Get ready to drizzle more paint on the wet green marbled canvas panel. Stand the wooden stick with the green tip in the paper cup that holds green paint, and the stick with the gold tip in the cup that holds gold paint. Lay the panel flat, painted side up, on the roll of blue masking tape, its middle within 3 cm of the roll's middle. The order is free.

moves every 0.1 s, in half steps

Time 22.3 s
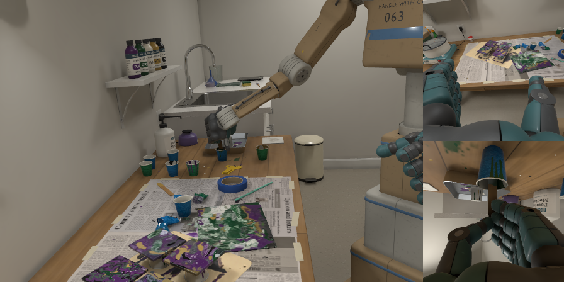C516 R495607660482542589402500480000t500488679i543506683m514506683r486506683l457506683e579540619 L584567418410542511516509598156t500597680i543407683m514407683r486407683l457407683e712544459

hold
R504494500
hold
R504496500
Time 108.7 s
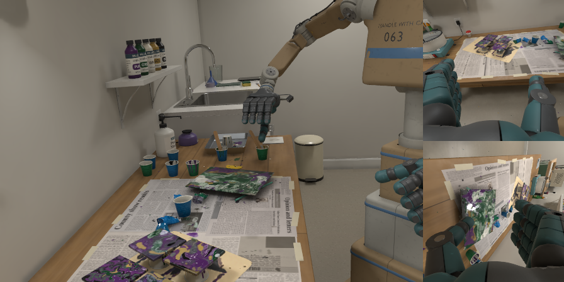C516 R537590597471562427478421443088t500442681i543556684m514556684r486556684l457556684e610507692 L584582418410542511516509598156t500597680i543407683m514407683r486407683l457407683e711559459

hold
hold
hold
hold
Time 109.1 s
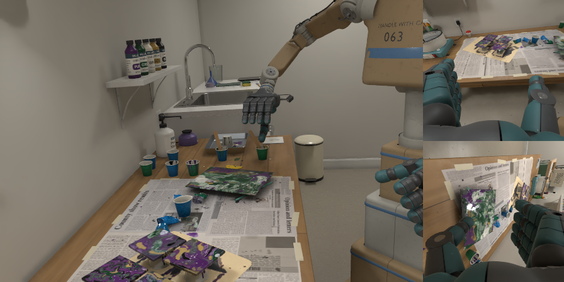C516 R537590597471562427478421443089t500441681i543556684m514556684r486556684l457556684e610507692 L584582418410542511516509598156t500597680i543407683m514407683r486407683l457407683e711559459

hold
hold
hold
hold
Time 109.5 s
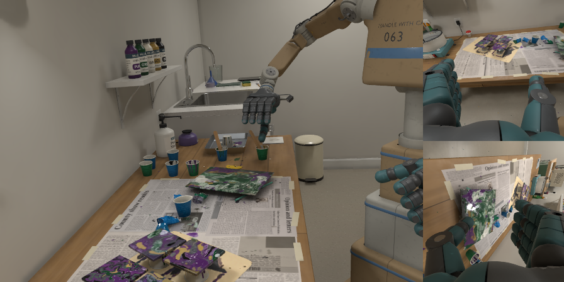C516 R537590597471562427478421443089t500441681i543556684m514556684r486556684l457556684e610507692 L584582418410542511516509598156t500597680i543407683m514407683r486407683l457407683e711559459

hold
hold
hold
hold
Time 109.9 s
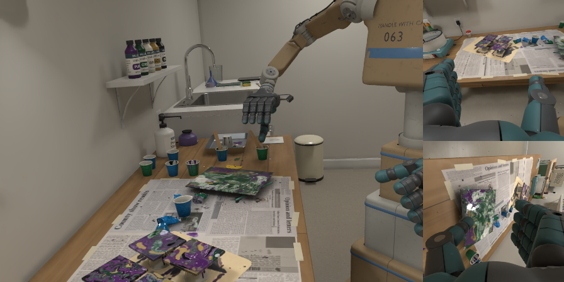C516 R537590597471562427478421443089t500441681i543556684m514556684r486556684l457556684e610507692 L584582418410542511516509598156t500597680i543407683m514407683r486407683l457407683e711559459

hold
hold
hold
hold
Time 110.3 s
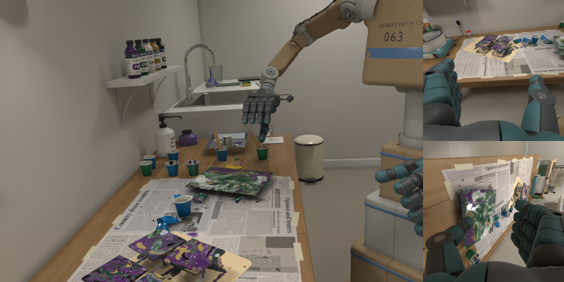C516 R537590597471562427478421443089t500441681i543556684m514556684r486556684l457556684e610507692 L584582418410542511516509598156t500597680i543407683m514407683r486407683l457407683e711559459

done
